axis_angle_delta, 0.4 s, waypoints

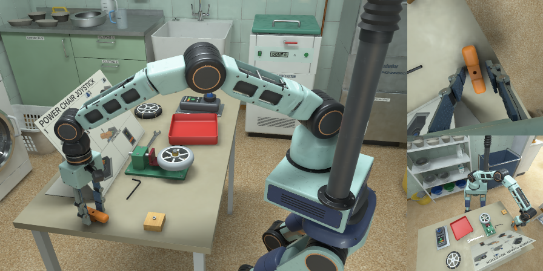R 492 450 29, -1 1 -100, -14 99 2, 44. Base. Camera -188 846 712, 50 -69 -52, -82 -58 -2

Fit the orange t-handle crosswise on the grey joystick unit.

position: 0.0 0.0 0.0; gripper: 1.7
base: 0.0 0.0 0.0
